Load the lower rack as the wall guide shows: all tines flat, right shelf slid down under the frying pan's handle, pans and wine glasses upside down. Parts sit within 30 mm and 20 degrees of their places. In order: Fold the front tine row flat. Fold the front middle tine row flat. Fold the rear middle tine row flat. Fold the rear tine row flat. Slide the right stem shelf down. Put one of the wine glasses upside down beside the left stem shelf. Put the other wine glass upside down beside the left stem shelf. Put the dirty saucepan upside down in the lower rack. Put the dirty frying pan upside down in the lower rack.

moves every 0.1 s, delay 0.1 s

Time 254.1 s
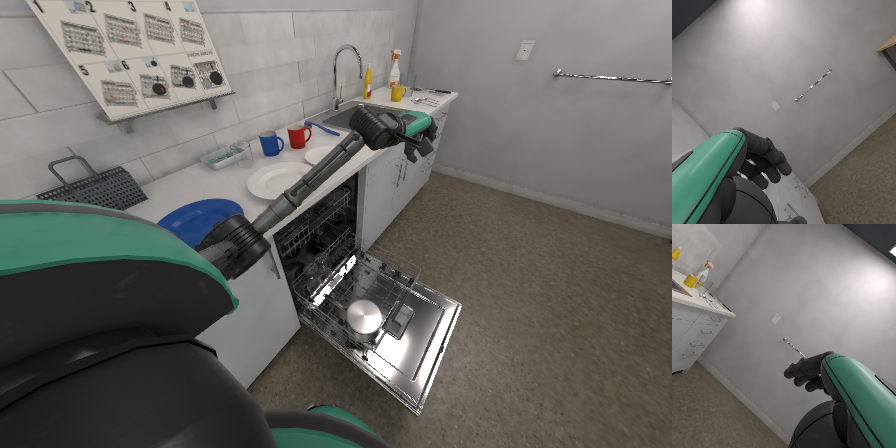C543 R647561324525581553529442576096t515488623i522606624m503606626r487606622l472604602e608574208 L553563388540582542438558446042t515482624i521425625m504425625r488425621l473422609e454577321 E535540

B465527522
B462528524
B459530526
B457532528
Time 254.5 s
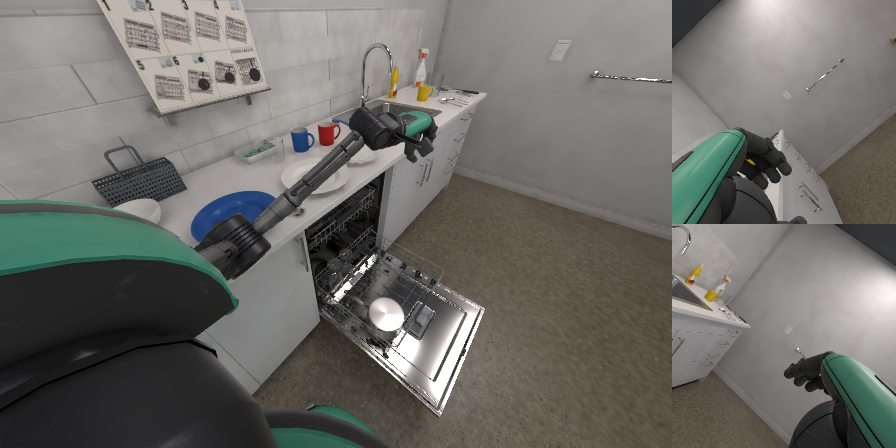C543 R647561324525581553529442576096t515488623i522606624m503606626r487606622l472604602e609574207 L553563388540582542438558446042t515482624i521425625m504425625r488425621l473422609e455577321 E535540

B455535529
B453536530
B451537531
B449537533
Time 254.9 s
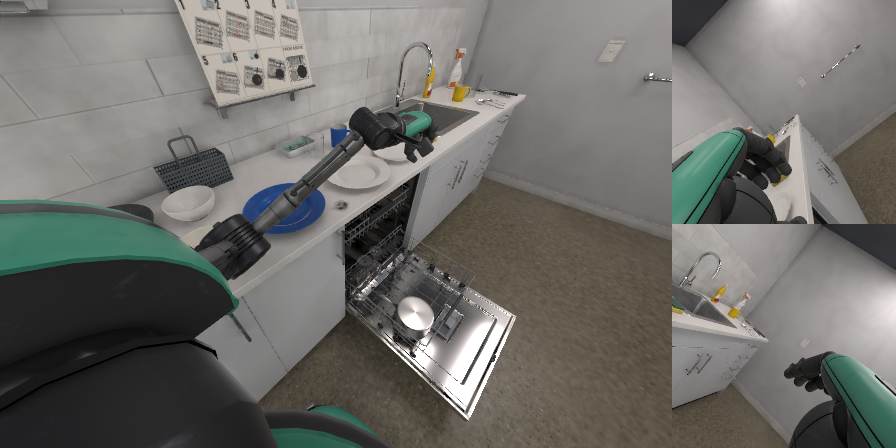C543 R647561324525581553529442576096t515488623i522606624m503606626r487606622l472604602e609574207 L553563388540582542438558446042t515482624i521425625m504425625r488425621l473422609e456577321 E535540

B449538533
B448539533
B448539533
B447539534
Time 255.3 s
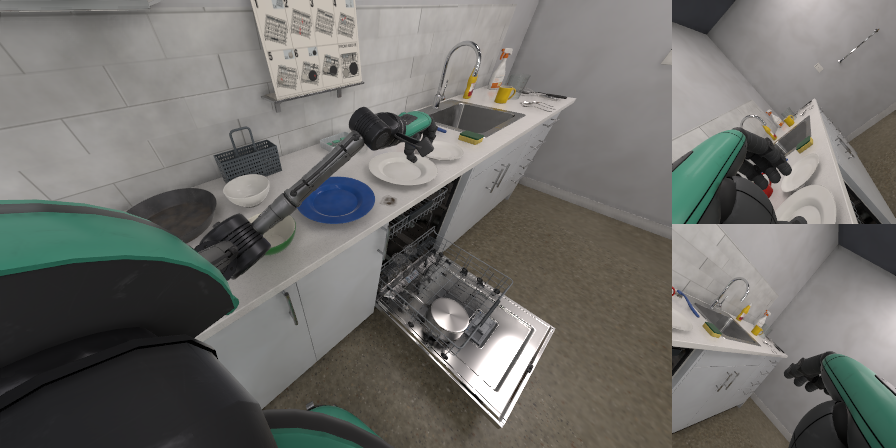C543 R647561324525581553529442576096t515488623i522606624m503606626r487606622l472604602e609574208 L553562388540582542438558446042t515482624i521425625m504425625r488425621l473422609e456577322 E535540

B448539534
B448539533
B449538533
B450537532
